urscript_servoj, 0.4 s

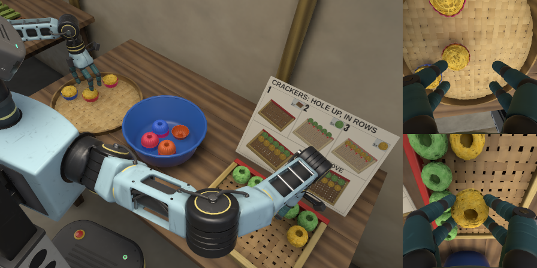R joints 44 114 -61 86 -65 79 -11, 284 -621 115, 2 12 -99, -96 26 1, 36, tips 19 -26 131, 19 26 131, -19 26 131, -19 -26 131. L joints 93 48 -93 99 -82 84 -54, 485 177 110, -2 -13 -99, -25 -96 13, 63, tips 18 40 131, 19 -40 131, -19 -40 131, -19 40 131. Torso joints 595. Base. Camera -223 -549 908, 62 22 -75, 40 -91 6
servoj([0.7632, 1.9866, -1.0705, 1.5087, -1.1261, 1.3724, -0.1941]) # right
rq_move(172) # right
set_thumb([0.019, -0.026, 0.131]) # right
set_index([0.019, 0.026, 0.131]) # right
set_middle([-0.019, 0.026, 0.131]) # right
set_ring([-0.019, -0.026, 0.131]) # right
servoj([1.6295, 0.8448, -1.6270, 1.7236, -1.4341, 1.4670, -0.9511]) # left
rq_move(111) # left
set_thumb([0.018, 0.040, 0.131]) # left
set_index([0.019, -0.040, 0.131]) # left
set_middle([-0.019, -0.040, 0.131]) # left
set_ring([-0.019, 0.040, 0.131]) # left
set_torso([0.595])
set_base([0.000, 0.000, 0.0000])

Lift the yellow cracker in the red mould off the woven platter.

servoj([0.7176, 1.9715, -1.1064, 1.5041, -1.2278, 1.2581, -0.1657]) # right
rq_move(206) # right
set_thumb([0.019, -0.019, 0.129]) # right
set_index([0.019, 0.014, 0.128]) # right
set_middle([-0.019, 0.014, 0.128]) # right
set_ring([-0.018, -0.015, 0.128]) # right
servoj([1.6038, 0.8090, -1.6918, 1.6826, -1.5581, 1.4683, -0.9627]) # left
rq_move(110) # left
set_thumb([0.018, 0.039, 0.131]) # left
set_base([0.000, 0.000, 0.0001])
